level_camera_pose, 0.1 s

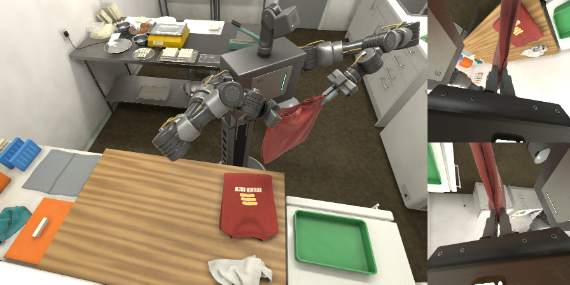R 230 634 601, 62 71 35, -41 -9 91, 6. L 430 636 694, -67 71 -24, 41 9 -91, 7. Base. Camera 1143, -2 79 61, 100 3 0
R557659400562571535459491591006 L607659423433571476541509409007 B500500500

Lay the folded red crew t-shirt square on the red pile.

R557658401562571535459491591005 L607659424433571476541509409006 B500500431
